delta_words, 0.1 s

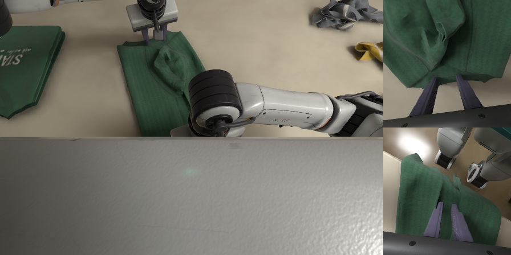R 30 466 131, 1 100 -1, -93 0 -36, 20. L -128 463 548, -16 90 41, -93 0 -36, 44. Base. Head 0 66. Camera 1300, 0 91 41, 100 0 0

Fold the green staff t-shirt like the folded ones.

R left 14 down 2 near 2 cw 5 L right 19 down 4 away 8 tipnear 1 cw 4 open 1 B500500500
